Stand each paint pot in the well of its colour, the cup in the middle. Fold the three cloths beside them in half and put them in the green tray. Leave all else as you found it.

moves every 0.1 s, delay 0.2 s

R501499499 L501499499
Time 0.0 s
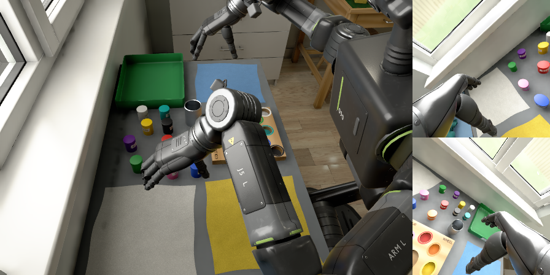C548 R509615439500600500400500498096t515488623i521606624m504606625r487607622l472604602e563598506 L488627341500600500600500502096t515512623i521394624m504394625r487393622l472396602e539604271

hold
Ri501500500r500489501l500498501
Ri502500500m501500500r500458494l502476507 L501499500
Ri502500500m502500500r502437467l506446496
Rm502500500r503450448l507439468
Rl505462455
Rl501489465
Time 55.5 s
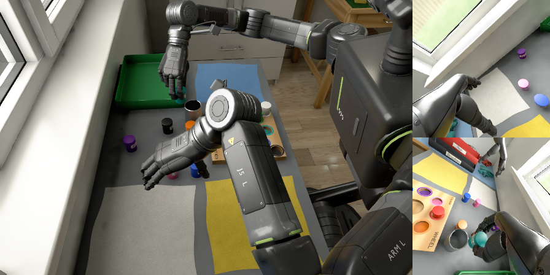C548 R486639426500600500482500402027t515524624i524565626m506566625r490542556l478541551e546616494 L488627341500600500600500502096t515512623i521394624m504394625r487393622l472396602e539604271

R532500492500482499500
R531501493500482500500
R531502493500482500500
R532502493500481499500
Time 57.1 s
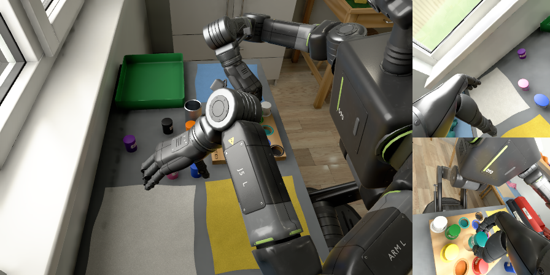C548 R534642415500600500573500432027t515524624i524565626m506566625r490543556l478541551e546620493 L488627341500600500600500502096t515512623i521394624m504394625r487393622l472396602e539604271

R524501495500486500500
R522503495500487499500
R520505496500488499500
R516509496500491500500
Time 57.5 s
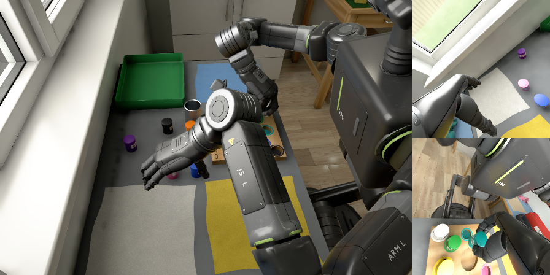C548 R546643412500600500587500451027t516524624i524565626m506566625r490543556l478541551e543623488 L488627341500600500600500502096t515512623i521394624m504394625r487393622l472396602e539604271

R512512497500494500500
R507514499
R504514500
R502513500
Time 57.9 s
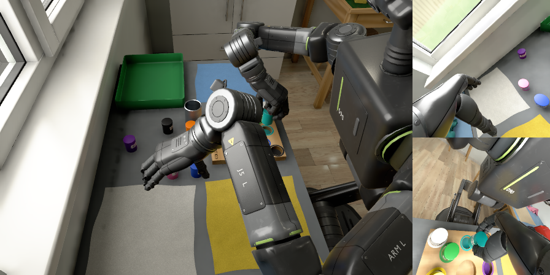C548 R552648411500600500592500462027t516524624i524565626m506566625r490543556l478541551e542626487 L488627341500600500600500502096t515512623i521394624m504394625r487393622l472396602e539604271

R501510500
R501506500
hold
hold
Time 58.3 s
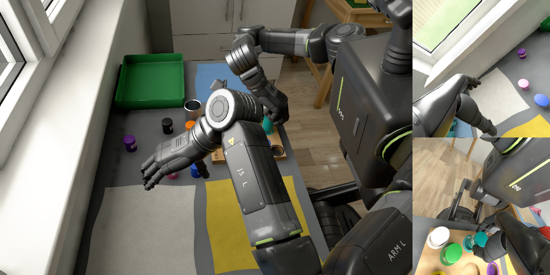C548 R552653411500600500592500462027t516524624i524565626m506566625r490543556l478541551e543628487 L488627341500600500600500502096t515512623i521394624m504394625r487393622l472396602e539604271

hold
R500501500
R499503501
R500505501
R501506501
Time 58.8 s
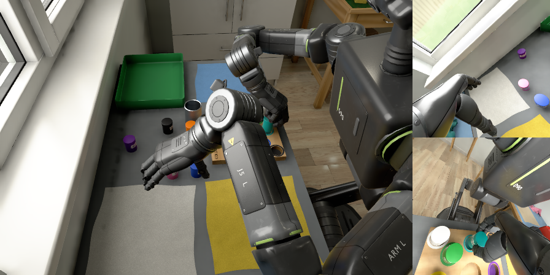C548 R552654411500600500592500462027t516524624i524565626m506566625r490543556l478541551e544629487 L488627341500600500600500502096t515512623i521394624m504394625r487393622l472396602e539604271

R501507500
R501507500e502500501
R500506500
R500505500
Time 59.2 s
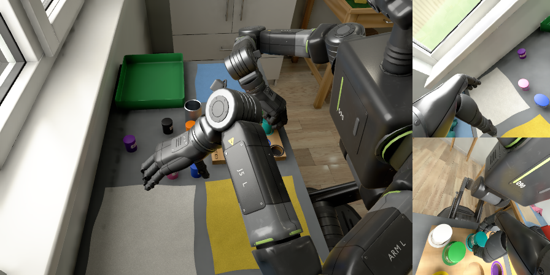C548 R552657411501600500592500462027t516524624i524565626m506566625r490543556l478541551e545630488 L488627341500600500600500502096t515512623i521394624m504394625r487393622l472396602e539604271

R501504500
R501503500
hold
hold
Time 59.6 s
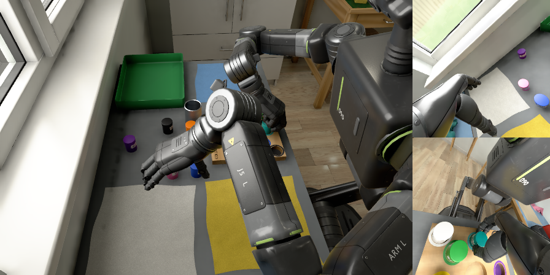C548 R552659411501600500592500462027t516524624i524565626m506566625r490543556l478541551e545630488 L488627341500600500600500502096t515512623i521394624m504394625r487393622l472396602e539604271

hold
Lr500502500
Li501500500m501500500r500520501l501508504
Li502500500r501552487l503537506
Li502500500m502500500r502562457l507561486
Lr502541447l506553460
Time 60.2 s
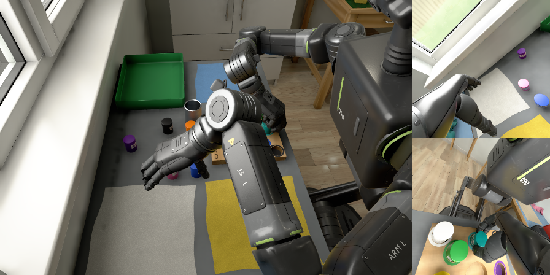C548 R552660411500600500592500462027t516524624i524565626m506566625r490543556l478541551e546630488 L488627341500600500600500502096t515512623i522395624m505394625r488407623l473401605e539604271

Ll505526456
Lr501501488
Lr500500498
Rt500511498i499494498m500495499 Lr500500498
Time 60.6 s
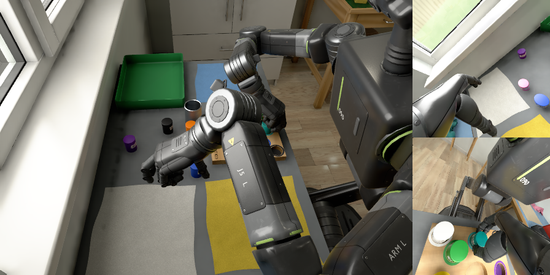C548 R552660411500600500592500462027t516524624i524565626m506566625r490543556l478541551e546630488 L488627341500600500600500502096t515512623i523394624m506394625r490460569l479462567e539604271

Rt500504499i500498499m500498499 Lr500499497l500500498
Rt500499500i500501500m500501500 Lr500500498
Rt500499500i500501500m500501500 Lr500500498l500500498
Rt500498500i500502500m500502500 Lr500500499
Rt500498500i500502500m500503500
Rt500495500i500507500m500507500r500499501l500499501 Ll500499499
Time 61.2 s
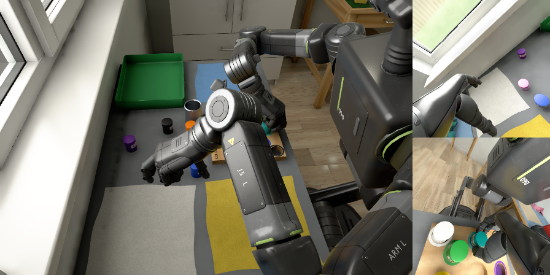C548 R552660411500600500592500462030t516522624i524567626m506568625r490543556l478541551e546631488 L488627341500600500600500502096t515512623i523394624m506394625r490460566l479462561e539604271

Rt500493500i500510500m500509500r500499502l500499504
Rt500496500r500498506l500499503
Rm500503500r500499504l501499506
Rr500497504
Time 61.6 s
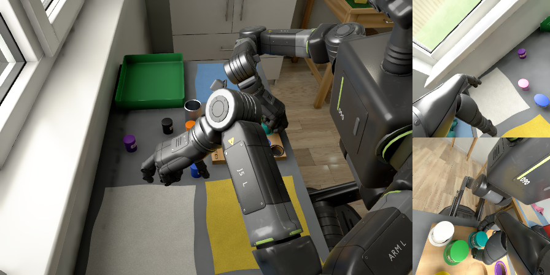C548 R552660411500600500592500462044t516516624i524575626m506576626r490542557l478540554e546631488 L488627341500600500600500502096t515512623i523394624m506394625r490460566l478461560e539604271

Rr500498503l501499504
Rr500499503
hold
Rr500500502
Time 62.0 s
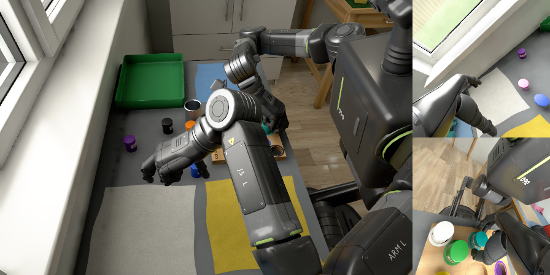C548 R552660411500600500592500462047t516516624i524578626m506577625r490539564l479539559e546631488 L488627341500600500600500502096t515512623i523394624m506394625r490460566l478461560e539604271

Rr500501502
hold
R501498500 Lt500497501i501506501m500503500
R501493500 L502500503500502500500t500492501i501511501m500508500
R501486500 L502502505500504500500t500488501i500514501m500512500
R501481500 L503503507500506500500t500488500i500512500m500512500
R501478500 L503503508500506500500t500489500i500511500m500512500
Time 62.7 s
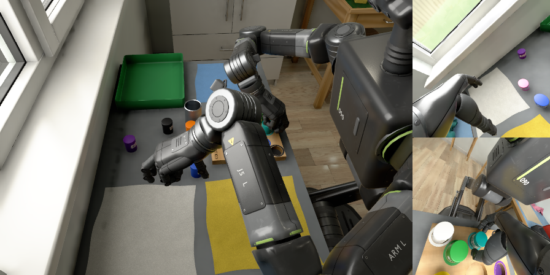C548 R552659411500600500592500462047t516516624i524578626m506577625r490540566l479539559e545630488 L488627341500600500600500501094t515509624i524401625m506397625r490460566l478461560e539604271

R501476500500503500500 L504504510500507500500t500488500i500509500m500512500
R499474501500507500500t499498500i499503500m500503500 L504504510500507500500t500493500i500505500m500505500
R495474506500512500500t499492500i499508500m500509500 L505505511500508500500t500495500i500503500m500505500
R490476512500514500500t500487500i500513500m500514500 L505505512500509501500t500496500i500502500m500502500
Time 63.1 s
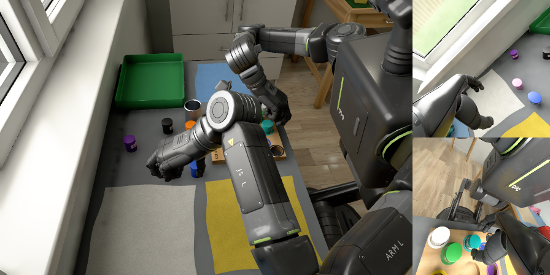C548 R552649411500600500591500459047t516516624i524578626m506577625r490540566l479539559e543625488 L489629345501600500600499490060t515492624i524417626m506415625r490460566l478461560e539606272

R484484519500516500500t500487500i500512500m500513500 L505506513500510501500t500487499i499507499m500507499r500500498l501500498
R480490523500516500500 L504506514501510500500t500499500i500501500m500501500r500500499l501500500
R477495526500517500500 L505506514500510500500i500498500r500500501
R476495527500518500500 L505506514500511500500r500500501l500500501
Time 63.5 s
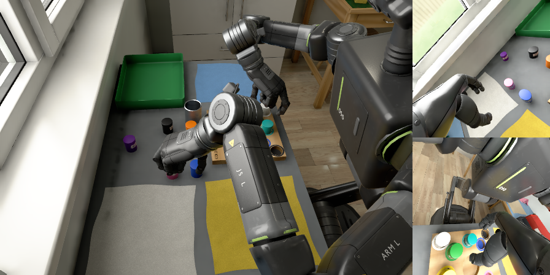C548 R546641417500600500581500441074t515503624i524591626m506592626r490540566l479539559e550620496 L491632350500600500597500477046t515483624i523422625m506420625r490460565l479461559e538608273

R475495528500518500500 L505507515500511500500
R475495528501518501500e522489516 L505508514501511500500
R474496528501519501500 L505508515501511500500
R474495529501519500500 L506507515500512500500
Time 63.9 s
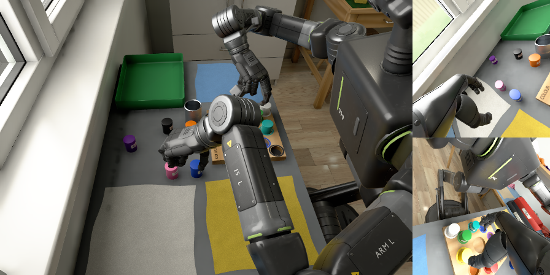C548 R536639428501600499563499423078t515500624i524593626m506594626r490540566l479539559e560617504 L492635356500600500593500463054t515488624i524419625m506418625r490460566l479461560e537611275

R474495529500519500500 L506507515500512500500
R474495528500519500500 L505508514500512500500
R475495526500519501500 L505509513500511500500
R475496525501518501500 L505509512501511500500
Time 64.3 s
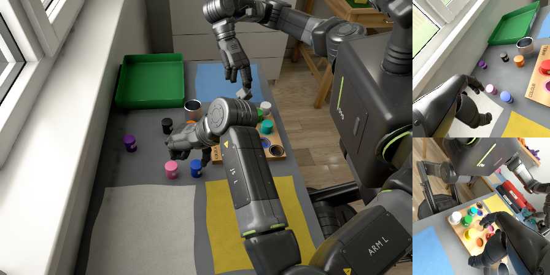C548 R524638441501600500539499408078t515500624i524593626m506594626r490540566l479539559e567614508 L494639363500600500585500447054t515488624i524419625m506418625r490460566l479461560e536613277

R474497524501517500500 L504511510501510500500
R475497522500516500500 L503511508500510500500
R476497521500516501500 L502512508500510500500e499504502
R478497520501515501500 L502511507500509500500
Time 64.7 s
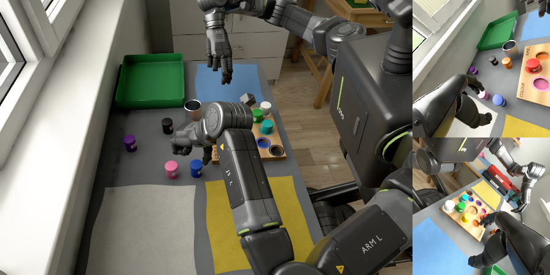C548 R513636452501600500515499401078t515500624i524593626m506594626r490540566l479539559e570613509 L496643368500600500576500435054t515488624i524419625m506418625r490460566l479461560e535616279

R479497518501514501500 L502511505500507500500
R480497516500513500500 L502511503501506500500
R482497515500512500500 L502510502
R484498514501511500500 L501508502500501501500
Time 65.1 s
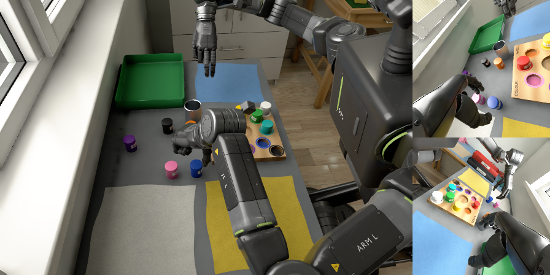C548 R504636460500600500493500400078t515500624i524593626m506594626r490540566l479539559e570612509 L496648371501600499567499426054t515488624i524419625m506418625r490460566l479461560e535618279

R486498512501510501500 L501507503
R489498510500508501500e498496500 L501506502
R493498506 L501503500
hold
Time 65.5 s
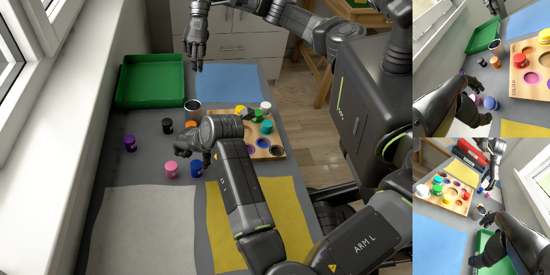C548 R497636466500600500478500402078t515500624i524593626m506594626r490540566l479539559e569612509 L496652372500600500566500425054t515488624i524419625m506418625r490460566l479461560e535620280

R501499498501500500500
L501499499
hold
hold
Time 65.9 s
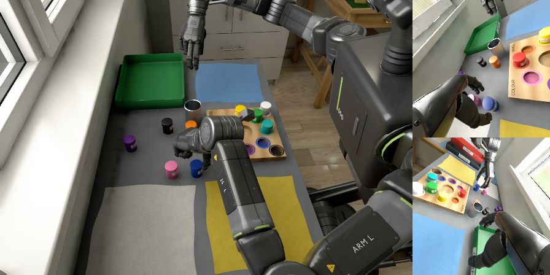C548 R496635467500600500476500403078t515500624i524593626m506594626r490540566l479539559e568611509 L496653372500600500566500425054t515488624i524419625m506418625r490460566l479461560e535621280

hold
hold
R501498498 L502498499
hold
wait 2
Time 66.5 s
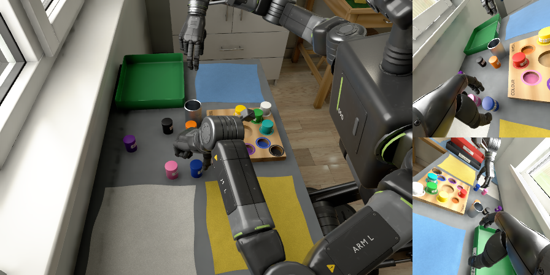C548 R496635467500600500476500403078t515500624i524593626m506594626r490540566l479539559e568611509 L497653372500600500566500425054t515488624i524419625m506418625r490460566l479461560e535621280

L500507499
L500516499
L500520498
L500518498
L500511499
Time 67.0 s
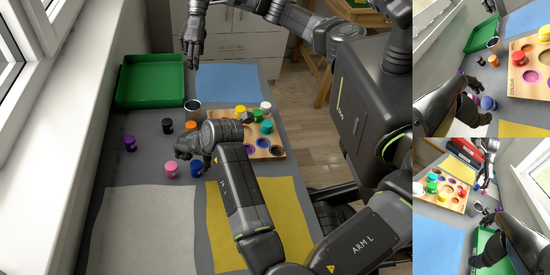C548 R496635467500600500476500403078t515500624i524593626m506594626r490540566l479539559e568611509 L497657372500600500566500425054t515488624i524419625m506418625r490460566l479461560e536624280

hold
hold
Lt500496500i500503500m500503500
Lt500494500i500505500m500505500
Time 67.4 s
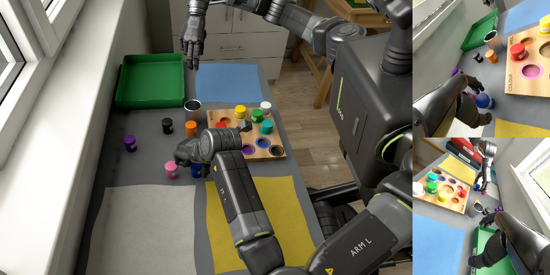C548 R496635467500600500476500403078t515500624i524593626m506594626r490540566l479539559e568611509 L496661372500600500566500425054t515488624i524419625m506418625r490460566l479461560e536625280

Li500505500m500505500
Lt500496500i500505500m500505500
Lt500496500i500505500m500505500
Lt500496500i500505500m500505500
Lt500496500i500505500m500505500
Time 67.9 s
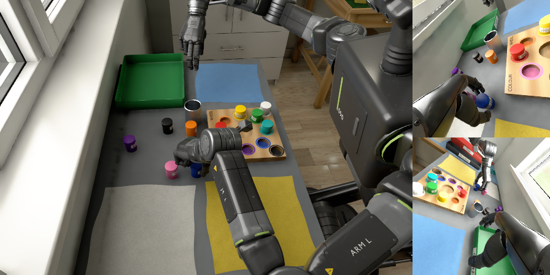C548 R496635467500600500476500403078t515500624i524593626m506594626r490540566l479539559e568611509 L496661372500600500566500425041t515482624i523425625m506425625r490460566l479461560e536625280

L501499499t500496500i500505500m500505500
Lt500496500i500505500m500505500
Lt500496500i500501500m500505500
Lt500501500m500505500
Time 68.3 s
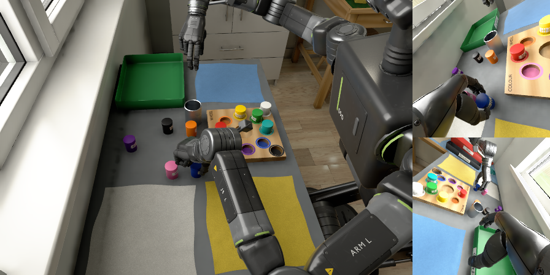C548 R496635467500600500476500403078t515500624i524593626m506594626r490540566l479539559e568611509 L496661372500600500566500425031t515477624i524431626m506431625r490460566l479461560e536625280

Lt500496499i500503499m500501499l500500499
Lt500490498i499506499m500503498r500500498l500500498
Lt500490498i500505499r500500497l501500497
Lt501490498r500500497
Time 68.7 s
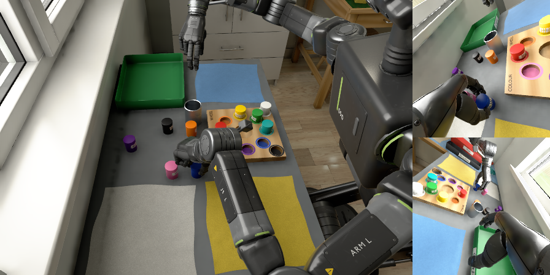C548 R496635467500600500476500403078t515500624i524593626m506594626r490540566l479539559e568611509 L496661372500600500566500425028t515476624i524432625m506433625r490460565l479461559e536625280

Lt501490498i499505499m500504499r500500497l501499497
Lt501490498r500500497
Li499506499r500500497l500500498
Lt501489498r500500497l500500498
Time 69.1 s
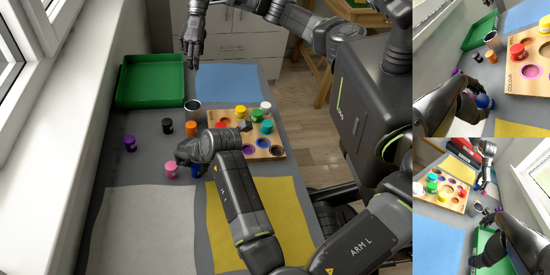C548 R496635467500600500476500403078t515500624i524593626m506594626r490540566l479539559e568611509 L496661372500600500566500425027t515476624i524432625m506433625r490460562l479460556e536625280

L501498499m500505498l500500498
L501490499r500499497l500499498
L501481499t501489497i499507498l500499498
L501473500t501488497
